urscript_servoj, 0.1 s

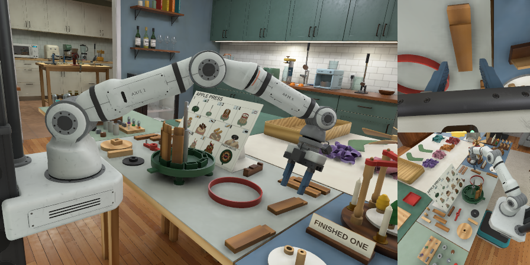R joints 36 61 54 -9 83 -26, 570 -411 69, -34 4 -94, -13 -99 0, 52. Torso joints 409. Base. Camera -151 -797 428, 63 73 -26, 77 -63 7
servoj([0.6236, 1.0661, 0.9358, -0.1648, 1.4474, -0.4505])
rq_move(135)
set_torso([0.409])
set_base([0.000, 0.000, 0.0000])

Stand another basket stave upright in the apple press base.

servoj([0.6246, 1.0789, 0.9555, -0.1653, 1.4147, -0.4455])
